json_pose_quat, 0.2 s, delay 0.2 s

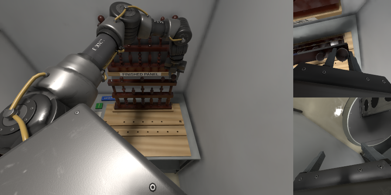R 9 -299 622, 1 2 -100, 1 100 2, 110. L 659 279 1127, 15 1 -99, 25 -97 3, 34. Base. Head 39 50. Camera 109 48 1609, 50 41 -76, 63 -78 0
{"right": {"position": [0.009, -0.299, 0.622], "rotation": [0.004, 0.005, 1.000, 0.010], "gripper": 0.110}, "left": {"position": [0.659, 0.279, 1.127], "rotation": [0.007, 0.989, 0.129, 0.077], "gripper": 0.034}, "base": [0.000, 0.000, 0.000], "head": [0.682, 0.871]}

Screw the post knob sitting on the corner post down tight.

{"right": {"position": [0.010, -0.298, 0.622]}, "left": {"position": [0.659, 0.282, 1.124], "rotation": [0.005, 0.989, 0.129, 0.077], "gripper": 0.000}, "head": [0.681, 0.871]}
